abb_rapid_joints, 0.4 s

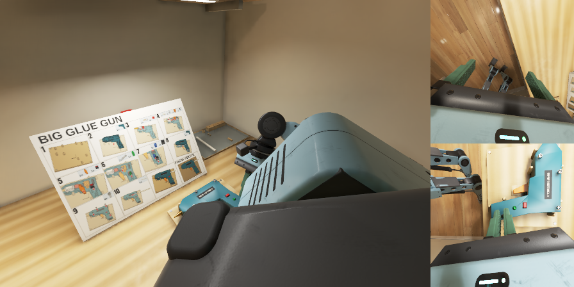R joints -33 41 74 135 104 -96 -68, 200 -445 81, 16 44 -88, 94 -34 0, 8. L joints 130 49 -68 108 -74 115 -92, 456 252 281, 0 0 -100, 41 -91 0, 110. Torso joints 349. Base. Head -70 34. Camera 163 -84 490, 28 -78 -55, -94 -34 0
T_ROB_R: MoveAbsJ [-32.5,41.5,74.2,134.9,104.1,-95.8,-67.9], vmax, fine, tool0;
T_ROB_R: g_MoveTo 7.8;
T_ROB_L: MoveAbsJ [130.4,49.2,-68.1,107.9,-73.9,115.0,-92.3], vmax, fine, tool0;
T_ROB_L: g_MoveTo 110.0;
Set_torso [349.5];
Set_base [0.0,0.0,0.0];
Set_head [-70.3,33.5];

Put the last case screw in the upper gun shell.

T_ROB_R: MoveAbsJ [-32.5,40.9,72.5,134.7,102.8,-94.9,-68.8], vmax, fine, tool0;
T_ROB_R: g_MoveTo 5.1;
Set_base [0.0,-0.2,0.0];
